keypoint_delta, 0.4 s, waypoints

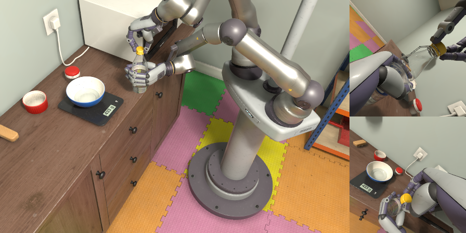R -64 747 990, -1 100 0, -91 -1 42, 22, tips 12 32 136, 24 69 138, 6 71 137, -11 28 71. L -109 859 1007, -98 -4 18, 19 -5 98, 4, tips 16 -41 133, 24 -66 135, 5 -57 134, -13 -65 132. Camera 997, 7 75 66, 100 -9 0

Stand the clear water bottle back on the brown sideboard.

R500499501495500503505500497t500499500i500501500m500501500r500500500 L500499501498501493501501502t505480494i499512497m500499500r500501500
